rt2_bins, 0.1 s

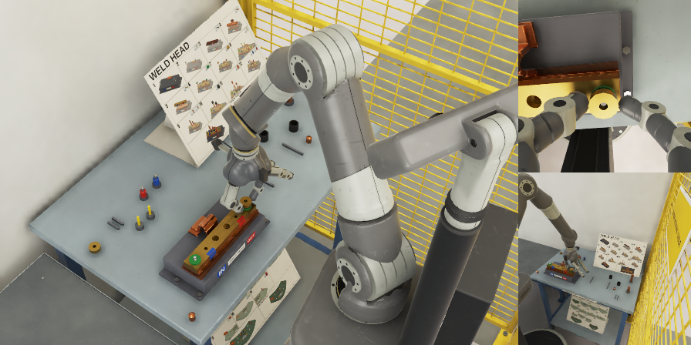R 438 -207 107, 0 0 -100, -29 -96 0, 29, tips 0 -28 176, 30 122 159, 0 24 178, -30 124 157. Camera -69 748 1446, 29 -59 -75, -89 -45 0

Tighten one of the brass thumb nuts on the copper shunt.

0 128 128 128 128 128 128 217 128 131 127 128 128 128 128 125 126 128 128 128
